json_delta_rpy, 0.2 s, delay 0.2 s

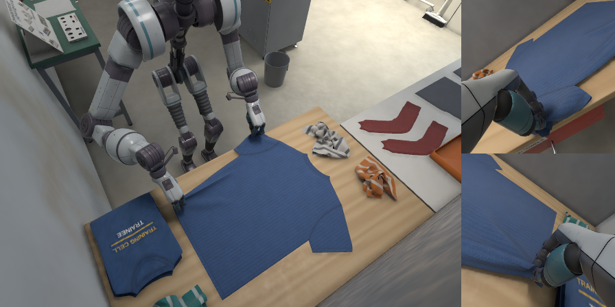R 595 -394 856, 0 0 -100, 100 -5 0, 1, tips 21 50 154, 29 73 154, 6 69 155. L 486 99 862, 1 0 -100, -100 6 -1, 0, tips 22 -47 154, 32 -63 155, 7 -61 154. Base. Camera 1143 -495 1971, -46 32 -83, 57 82 0

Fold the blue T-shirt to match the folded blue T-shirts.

{"right": {"position": {"x": 4.3, "y": -0.2, "z": 5.1}, "rotation": {"roll": 0.1, "pitch": 0.6, "yaw": 0.0}}, "left": {"position": {"x": 13.2, "y": -0.7, "z": 18.7}}}
